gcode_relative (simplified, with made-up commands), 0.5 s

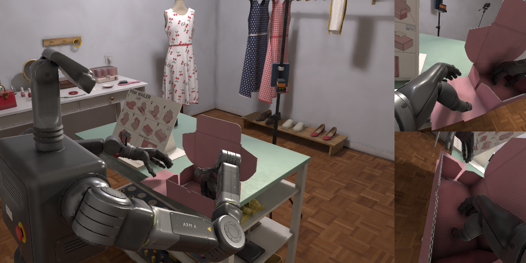R 557 -13 818, 0 -1 -100, 30 95 -1, 47, tips 15 16 124, 21 79 125, 4 77 125, -13 78 121, -27 80 110. L 510 216 868, 15 -77 -61, -99 -13 -9, 80, tips 15 1 124, 21 -94 125, 4 -94 125, -13 -96 122, -28 -90 109. Base. Camera -204 -765 1516, 63 68 -37, 73 -68 0

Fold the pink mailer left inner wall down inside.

T1 G91 G1 X-0.3 Y0.1 Z0.2 A0.0 B0.0 C0.0 S45.6
T1 M100 (middle) -1.0 0.8 0.0
T2 G91 G1 X-42.4 Y30.3 Z14.1 A12.8 B-15.4 C-2.4 S52.1
T2 M100 (thumb) 0.1 -13.9 0.4
T2 M100 (index) -0.1 10.6 0.2
T2 M100 (middle) 0.1 6.6 0.0
T2 M100 (ring) 0.1 6.7 0.0
T2 M100 (little) 0.5 -0.1 0.1
